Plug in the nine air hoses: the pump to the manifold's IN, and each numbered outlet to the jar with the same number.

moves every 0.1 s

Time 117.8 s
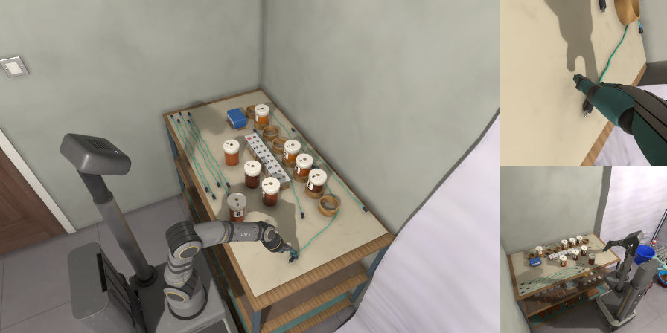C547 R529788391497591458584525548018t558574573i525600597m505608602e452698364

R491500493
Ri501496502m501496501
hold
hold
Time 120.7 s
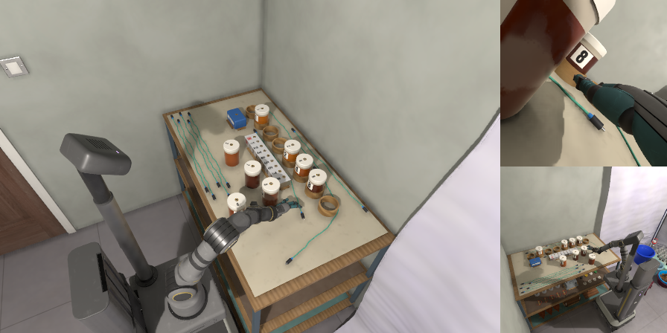C547 R540792452535590525584458533018t558574573i525600597m505607603e477710374

hold
hold
R500500500500500500500
hold
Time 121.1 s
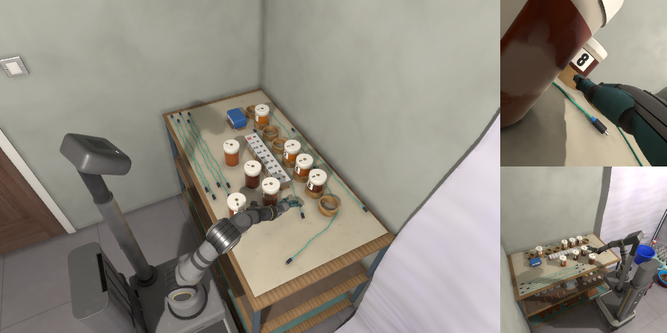C547 R540792453536589527584456533018t558574573i525600597m505607603e478711375

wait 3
R501500499
hold
hold
R501500499
hold
hold
R500508500
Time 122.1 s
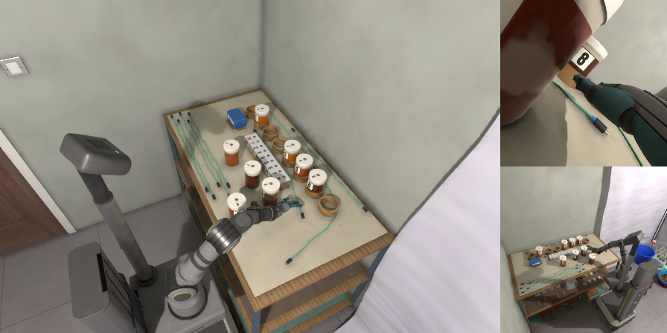C547 R541792453536589527584456533018t558574573i525600597m505607603e479711375

R500516500500501500500
R500519500
R500514499
R500508499
